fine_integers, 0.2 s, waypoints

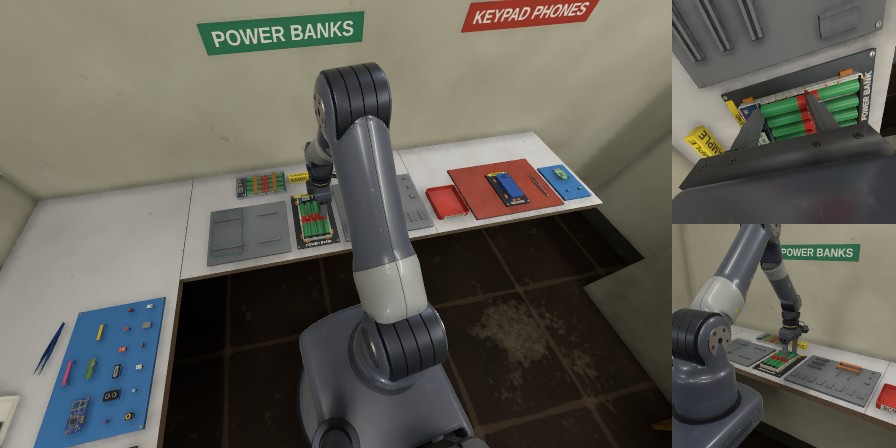R 546 7 824, 0 1 -100, -99 11 0, 64. Base. Camera 8 132 1526, 53 -17 -83, -31 -95 0
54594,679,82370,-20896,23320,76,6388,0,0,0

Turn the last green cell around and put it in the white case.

54547,746,81626,-20914,23346,104,5601,-3,-11,0
